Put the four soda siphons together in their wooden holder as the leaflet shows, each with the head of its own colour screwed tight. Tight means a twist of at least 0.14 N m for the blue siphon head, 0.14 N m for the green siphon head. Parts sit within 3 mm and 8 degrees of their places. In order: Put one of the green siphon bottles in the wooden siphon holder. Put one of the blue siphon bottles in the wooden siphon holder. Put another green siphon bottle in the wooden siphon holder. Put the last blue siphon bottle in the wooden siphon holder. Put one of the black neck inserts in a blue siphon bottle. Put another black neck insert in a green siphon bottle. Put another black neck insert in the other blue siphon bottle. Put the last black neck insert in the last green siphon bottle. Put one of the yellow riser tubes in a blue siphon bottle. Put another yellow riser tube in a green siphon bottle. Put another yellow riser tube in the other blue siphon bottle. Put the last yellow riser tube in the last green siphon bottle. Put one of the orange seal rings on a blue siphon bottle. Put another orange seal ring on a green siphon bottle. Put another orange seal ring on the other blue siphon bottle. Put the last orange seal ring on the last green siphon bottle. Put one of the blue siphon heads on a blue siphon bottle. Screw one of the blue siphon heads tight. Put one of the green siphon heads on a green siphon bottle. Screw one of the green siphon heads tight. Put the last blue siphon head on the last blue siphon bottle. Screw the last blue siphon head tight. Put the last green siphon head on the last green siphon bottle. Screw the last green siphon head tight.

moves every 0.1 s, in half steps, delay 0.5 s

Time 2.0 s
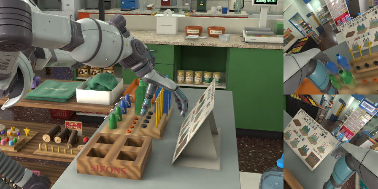C518 R519621571501600500600499507119t521486652i530630654m506630655e414533491 L493620725499600500400499494119t522514652i530370654m506370654e399624795

hold
R500496500 L500496500
R500488500e499486502 L500488500e502496497
R500476500e497472505 L500476500e503488495
R500466500e497460505 L500466500e502476494
R497458501e494454506 L498458499e502468494
R500446500e491448506 L498446499501500498500e504462493
R500442500501500498500e490448505 L500442500e509462494
R500444500e491450504 L500444500e507460493
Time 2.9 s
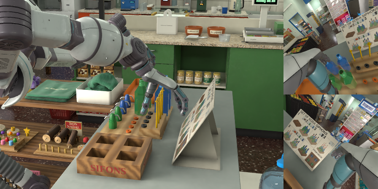C518 R519619571501600500600499507119t521486652i530630654m506630655e413532491 L493618725499600500400499494119t522514652i530370654m506370654e399624795

R500450500e494450506 L500452500e500458496
R500454500e496450507 L500456500e498460496
R500454500498500499500e496450507 L500454500e498460496
R500452500e496450507 L500452500e498458496
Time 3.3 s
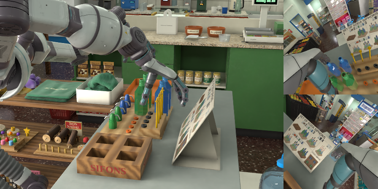C518 R519609571501600500600499507119t521486652i530630654m506630655e412522492 L493608725500600500400500494119t522514652i530370654m506370654e400617794

R500456500e496450507 L500454500e495456497
R500454500e496448507 L500454500e495456497
R500452500e494446506 L500452500499500497500e493454496
R500450500e493446507 L500452500e492454497
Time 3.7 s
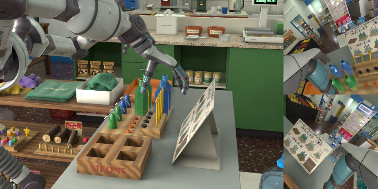C518 R519598571502600501600498507119t521486652i530630654m506630655e411512493 L493598725500600500400500494119t522514652i530370654m506370654e401609792

R498456499e493448507 L497456501e493456496
R498456499e493450507 L497458501e494456494
R500456500e493450507 L500456500e493456493
R500458500501500498500e494448510 L500456500e492454495
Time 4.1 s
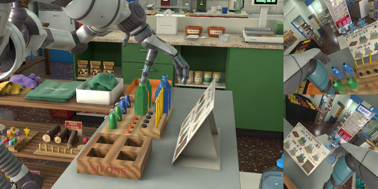C518 R519589571502600500600498507119t521486652i530630654m506630655e410501494 L493588725500600500400500494119t522514652i530370654m506370654e401599792

R500462500e494448510 L500462500e489456495
R498462499e495450511 L500462500e488458492
R500458500e494448513 L500460500e488456490
R500462500500500500500e496446517 L500462500e485454490
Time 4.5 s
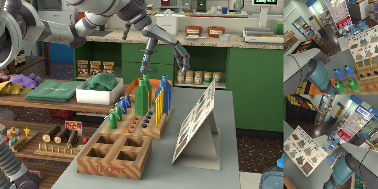C518 R519579571502600500600498507119t521486652i530630654m506630655e408490496 L493578725501600500400501494119t522514652i530370654m506370654e399590791

R500476500e500452519 L500474500e481460488
R500490500499500502500e503464518 L500488500501500503500e483472489
R503500502499500502500e506482513 L503500499e492488490
R503512499501500503500 L504510500501500503500
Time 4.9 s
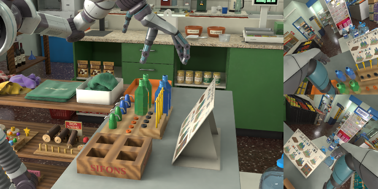C518 R518570571502600501600498507119t521486652i530630654m506630655e407480498 L493570725501600500400501494119t522514652i530370654m506370654e397581789

hold
hold
hold
hold
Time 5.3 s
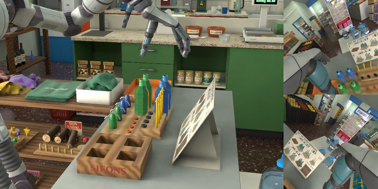C518 R518565571502600500600498507119t521486652i530630654m506630655e407469502 L493565725500600500400500494119t522514652i530370654m506370654e394573787

L497498501
R502498501 Li501500500
Li502500500m501500500
Li503500500m503500500
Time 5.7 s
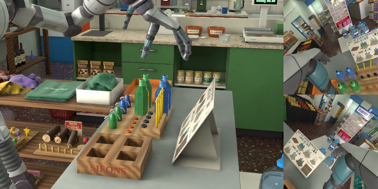C518 R519567571500600501600500507119t521486652i530630654m506630655e408470502 L494566725499600500400499494119t522514652i530370654m506370654e394573786

hold
hold
hold
hold
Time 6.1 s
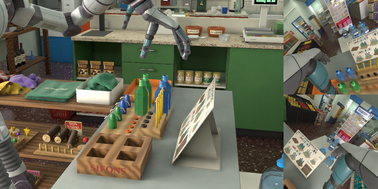C518 R519567571501600501600499507119t521486652i530630654m506630655e408470502 L493566725499600500400499494119t522514652i530371654m506370654e394573786

hold
R488510490499498497500t500503501i500497501m500497500 L501512498500506500500t500497501i501506501m500503500
R470522476500496496500t500506501i500494501m500493500 L503530495500514500500t500494501i501509501m500507500
R448540459503492492500t500509501i500491501m500491500 L503552492498526499500t500491501i500511500m500509500
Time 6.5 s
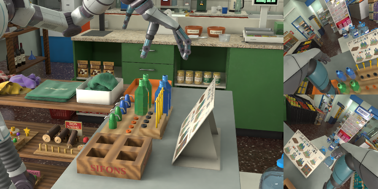C518 R519567571501600501600499507119t521486652i530630654m506630655e408470502 L493566725499600500400499494119t522514652i533371654m509370654e394573786

R432548447502490489500t500510500i500491500m500490500 L502566489498534499500t500490500i500510500m500510500
R423560439502488489500t500510500i500491500m500490500 L503576488500536500500t500490500i500504500m500510500
R423560439505486489500t500510500i500490500m500489500 L506580487500538500500t500495500i500504500m500505500
R426562441504486490500t500510500i500490500m500489500 L508582488500538500500t500495500i500503500m500505500
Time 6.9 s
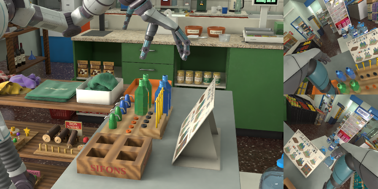C518 R518569570502600500600498508119t521488652i530628654m506628654e407470501 L493568725499600500400499497118t522512652i534375655m509372654e393573787

R430560443502488489500t500511500i500490500m500489500 L506578490498536499500t500495500m500502500
R443546456501492491500t500511500i500490500m500490500 L504562493498530499500t500499500m500501500
R456534469500494496500t500511500i500489500m500490500 L502546497500522500500t500498500i500501500m500501500
R467526474499494497500t500510500i500490500m500495500e448554474 L504536498500516500500t499500500m500502500
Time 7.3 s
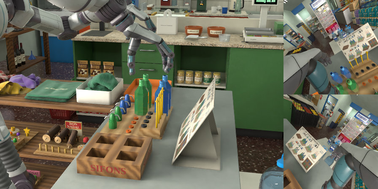C518 R504579559509600502598491515093t522501653i530615655m506615654e395481486 L494582723499600500402499520094t522499653i534385655m509385654e387578788

R469528478499494497500t500502500i500496500m500495500e455520485 L504536498500516500500
R467530474500494496500t500502500i500497500m500496500e459480497 L505540496500518500500
R456538465502494494500t500499500i500498500m500499500e459446509 L504552493500522500500
R449540458503492492500t500507499i500494499m500498499e453440510 L503554492500526500500
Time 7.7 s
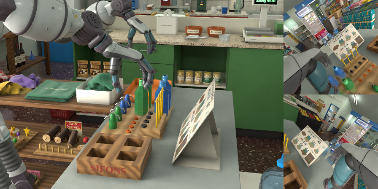C518 R491590548517598505596483523066t522515653i530601655m506601654e375505468 L495597721500600500410500544087t522496653i534388655m509387654e382584788

R444550454503492492500t500502500i500500499m500499500e452462505 L502560494500528500500
R446556454503490492500t500504500i500498500m500498500e452492498 L504560493500530500500
R447566457502490494500t500499500i500503500m500499500e453518491 L503566492500530500500
R459568464502490494500t500499500e458538487 L503562492500528500500
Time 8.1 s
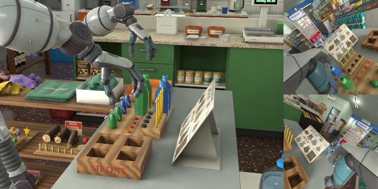C518 R484597543519598506594480527053t522520653i530594655m506595654e365511464 L496605720500600500416500555086t521495653i534389655m509389654e381586787

R470560473503492492500i500502500e465548487 L504550498500524500500
R478554486502494494500 L501542498500518500500
R489536495499496497500 L502528501500510500500
R497518501
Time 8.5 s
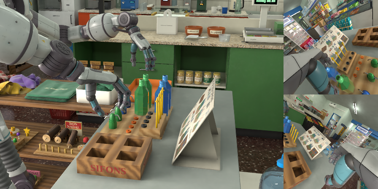C518 R473607534525596510590473533047t522524653i530591654m506593654e354504465 L496618718500600500430500571086t521495653i534389655m509389654e381590785

L499506502
R500500500500500500500
L500500500
hold
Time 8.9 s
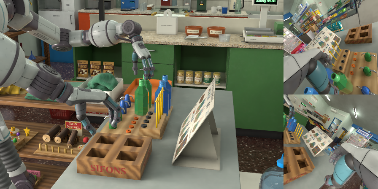C518 R467619529530595513587467538050t522523653i530593654m506593654e347514462 L497628717501600499442501581086t521495653i534389655m509389654e382594782

hold
hold
L501520498
L501542498500502500500
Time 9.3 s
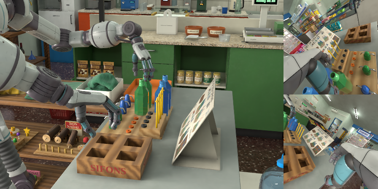C518 R467620530530595513587468538050t522523653i530593654m506593654e347516462 L497629718500600499442501582086t521495653i534389655m509389654e382595782

L501570498
L504584498500504500500
L501586498
L500572500
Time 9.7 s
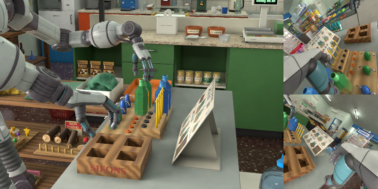C518 R467620529530595513587468538050t522523653i530593654m506593654e347516462 L497629718500600499442501582086t521495653i534389655m509389654e382595782

L500550500
L498534499
L500518500
hold
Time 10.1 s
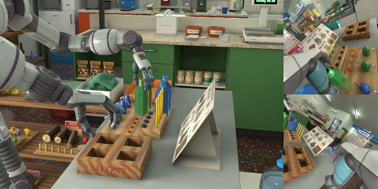C518 R467620529530595513587468538050t522523653i530593654m506593654e347516462 L497644717499600499444500583086t521495653i534389655m509389654e381599779

hold
hold
Lt500496500i500504500m500503500
Lt500495500i500505500m500505500
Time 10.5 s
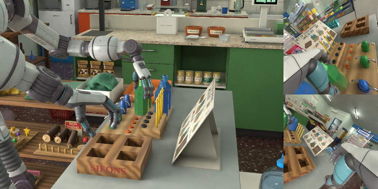C518 R467620529530595513587468538050t522523653i530593654m506593654e347516462 L497654717500600499444500583086t521495653i534389655m509389654e380604777

Lt500495500i500505500m500505500
Lt500495500i500505500m501505500
Lt500496500i500505500m501505500
Lt500496500i500505500m500505500
Lt500496500i500501500m500505500
Lt500495500i500502500m500502500
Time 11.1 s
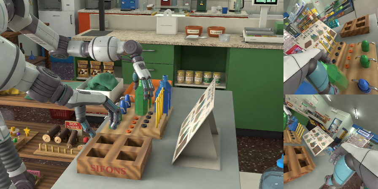C518 R467620529530595513587468538050t522523653i530593654m506593654e347516462 L497654717500600499444500583080t521492653i534392655m509392654e380604777

Lt501484499i499508500m500507499
Lt502473497i499513499m499512497
L498488499t502470496i499515499m499514497
L499468497t502469495i499516498m499516497
L496442483
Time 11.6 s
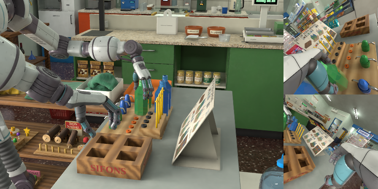C518 R467620529530595513587468538050t522523653i530593654m506593654e347516462 L497654717500600499444500583068t521486653i533398655m509398655e380604777

L488420459i499516498
L479418429
L473434409
L470452395
L467466391
L467470391
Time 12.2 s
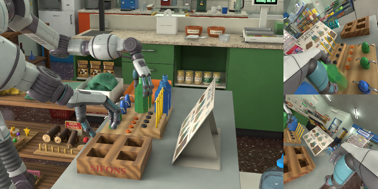C518 R467620530530595513587468538050t522523653i530593654m506593654e347516462 L497649716500600499444500583066t521485653i533399655m509399654e380602778

L467472391
L467474391
L467476389
L467480389
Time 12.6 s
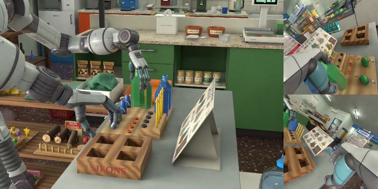C518 R467620529530595513587468538050t522523653i530593654m506593654e347516462 L492635699500600500444500583066t521485653i533399655m509399655e384602776

L467482389
L467484389
L465486387
L465488387
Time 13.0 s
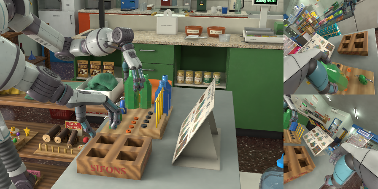C518 R467620529530595512587468538050t522523653i530593654m506593654e347516462 L485630676500600500444500583066t521485653i533399655m509399655e391606770

L465492387
L466494386
L465496387
L467498389
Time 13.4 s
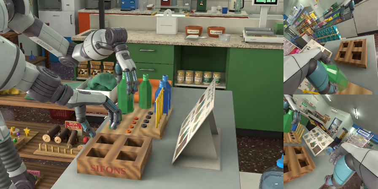C518 R467620529530595512587468538050t522523653i530593654m506593654e347516462 L478627653500600500444500583066t521485653i533399655m509399655e400611758

L467502389
L465504387
L465506387
L467510389498502499500
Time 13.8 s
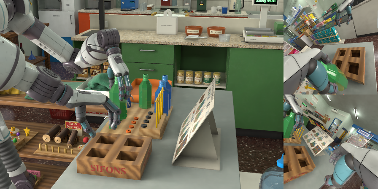C518 R467620529530595512587468538050t522523653i530593654m506593654e347516462 L471626630499600500444500583066t521485653i533399655m509399655e409617743

L466514390
L469522404
L476532423
L484536451
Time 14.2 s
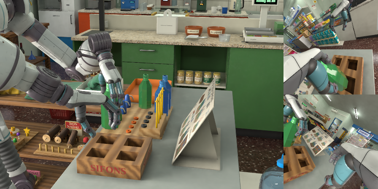C518 R467620529530595512587468538050t522523653i530593654m506593654e347516462 L464626606499600500444500583066t521485653i533399655m509399655e416622724

L491532477
L498520496
L501510503t501470495m500515497
hold
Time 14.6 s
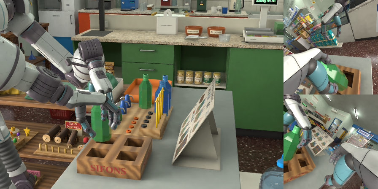C518 R467620529530595512587468538050t522523653i530593654m506593654e347516462 L457630584499600500445500583066t521485653i533399655m509399655e419626705

hold
hold
L497506501500498500500
L495514504502498501500
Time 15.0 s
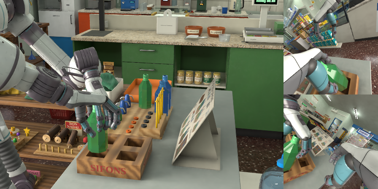C518 R467620529530595513587468538050t522523653i530593654m506593654e347516462 L455637577500600499445500583066t521485653i533399655m509399655e416628700

L497516505
L501512503
L500514500
L498520499
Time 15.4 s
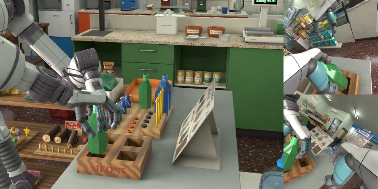C518 R467620529530595513587468538050t522523653i530593654m506593654e347516462 L455637577500600499445501583066t521485653i534399655m509399655e416629701

L498530499
L499538502
L499540502
L500534500
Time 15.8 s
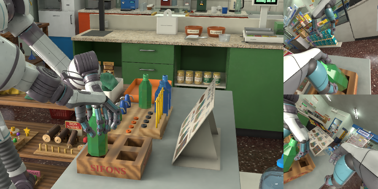C518 R467620529530595513587468538050t522523653i530593654m506593654e347516462 L455641578499600500444500583066t521485653i534399655m509399655e414630702

L500522500
L500514500
hold
L500500500
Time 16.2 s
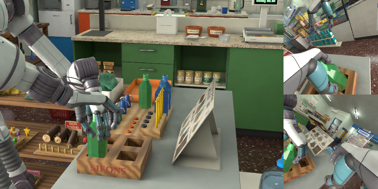C518 R467620529530595513587468538050t522523653i530593654m506593654e347516462 L455647577499600500444500583066t521485653i534399655m509399655e412632703

hold
hold
L500498500
hold
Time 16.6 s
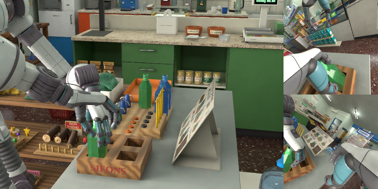C518 R467620529530595513587468538050t522523653i530593654m506593654e347516462 L455653577499600500444500583066t521485653i534399655m509399655e409633703

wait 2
L500500500t501481498i499509499m500509498
Lt500497500i500502500m500502500
Lt500501500i500499500m500499500
hold
Lt500500499i500499500m500499500
Lt500501500i500499500m500499500
Lt500503500i500496500m500496500
Lt500507500i500492500m500493500
Lt501507500m500493500
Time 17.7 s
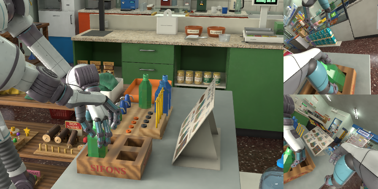C518 R467620529530595513587468538050t522523653i530593654m506593654e347516462 L455653577499600500444500583070t521488653i534397655m509397655e409634703

hold
Lt501502500
hold
L500492500
L500474500
L501454503
